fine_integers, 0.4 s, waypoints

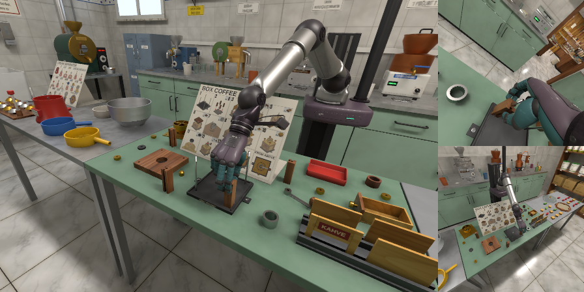R 738 -275 87, 4 -1 -100, 98 -17 4, 29, tips 15 25 124, 24 69 126, 7 69 125, -10 41 62, -22 40 57. Base. Camera 1163 -158 419, -84 -31 -45, -36 93 4
73788,-27545,8689,23809,19976,385,2864,1541,2509,12414,2379,6866,12576,659,6880,12521,-1009,4099,6238,-2199,4005,5717,0,0,0

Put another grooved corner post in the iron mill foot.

73756,-27579,11441,23809,19976,383,2830,1556,2498,12417,2376,6873,12574,656,6888,12518,-1009,4099,6514,-2155,3971,5812,0,0,0
